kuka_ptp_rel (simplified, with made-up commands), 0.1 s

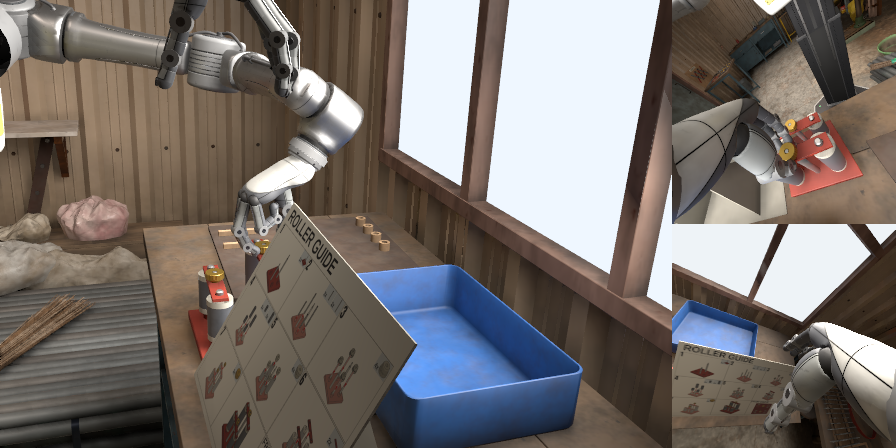R joints 66 82 -28 98 -101 91 -147, 596 -374 469, 0 0 -100, 100 -6 0, 104, tips 9 -10 133, 25 112 135, 7 113 135, -11 113 131. L joints 80 21 -68 69 118 -90 -90, 601 -49 163, 0 -1 -100, 88 47 0, 25, tips 15 -30 134, 26 -72 135, 6 -71 135, -11 -47 60. Torso joints 782. Base. Camera 715 -1089 569, 0 94 -33, 100 1 4

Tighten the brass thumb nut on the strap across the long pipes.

R: PTP_REL {A1 -0.13, A2 0.09, A3 0.05, A4 -0.08, A5 0.07, A6 -0.12, A7 -0.13}
L: PTP_REL {A1 -1.12, A2 3.63, A3 -0.73, A4 6.34, A5 -2.71, A6 8.52, A7 11.99}
L: GRIP(25.7)
L: SET_thumb({thumb_x -0.2, thumb_y 1.1, thumb_z 0.1})
L: SET_index({index_x 0.0, index_y -1.1, index_z 0.0})
L: SET_middle({middle_x 0.0, middle_y -1.1, middle_z 0.0})
